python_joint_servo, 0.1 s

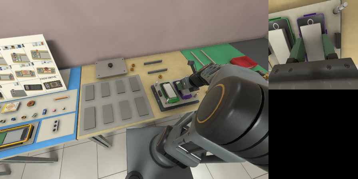R joints 36 -9 135 27 41 -65, 361 -153 68, 39 8 -92, 18 -98 -1, 42. Torso joints 385. Base. Head -4 54. Camera 13 161 548, 58 -4 -81, -7 -100 0
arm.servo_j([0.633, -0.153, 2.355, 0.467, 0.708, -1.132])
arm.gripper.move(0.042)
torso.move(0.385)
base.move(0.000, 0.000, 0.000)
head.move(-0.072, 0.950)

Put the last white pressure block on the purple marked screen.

arm.servo_j([0.632, -0.147, 2.361, 0.473, 0.696, -1.139])
arm.gripper.move(0.035)
